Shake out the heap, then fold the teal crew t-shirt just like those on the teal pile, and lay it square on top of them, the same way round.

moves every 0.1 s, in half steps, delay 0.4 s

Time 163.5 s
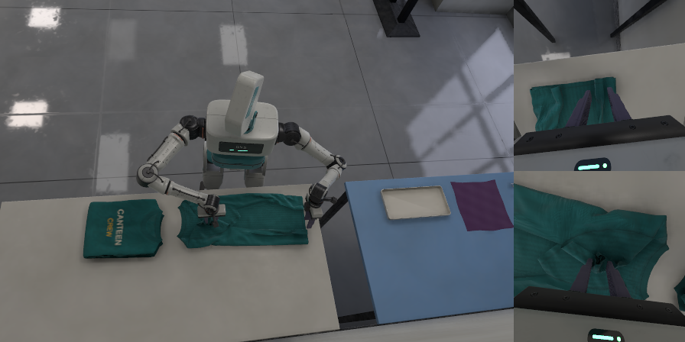C564 R499940385499600500401499488034e430853405 L621920382503596474512474404039e655892453

R500500500500500500512
hold
R500502500500500500512
hold
R500502500500500500511
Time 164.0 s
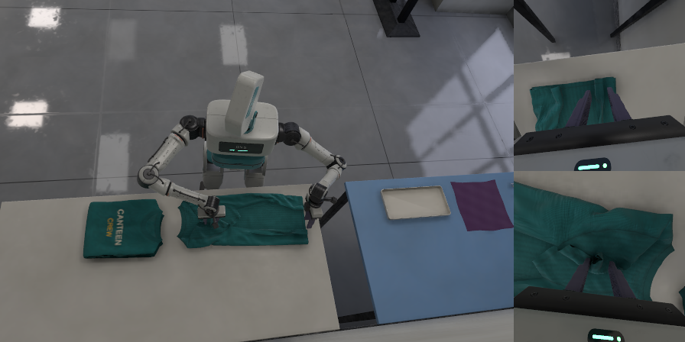C564 R499943385499600500401499488057e430855405 L621920382503596474512473404039e655892453

hold
R500500500
R500488500e499484501
R500470500
R501460499
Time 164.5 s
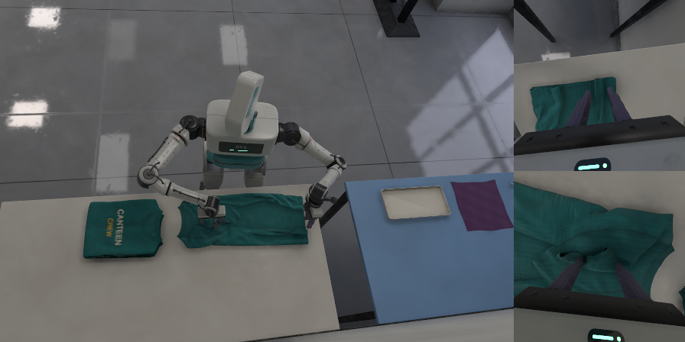C564 R499943385499600500401499488079e430855405 L621920382503596474512474404039e655892453

R500456497
R500458497
R500458497
R501458499
R500460500
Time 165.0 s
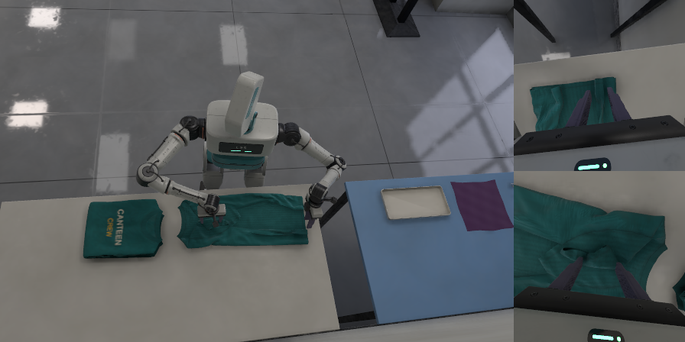C564 R499935385499600500401499488080e429850406 L621920382503596474512474404039e655893453

R500472500
R500488500
hold
hold
hold
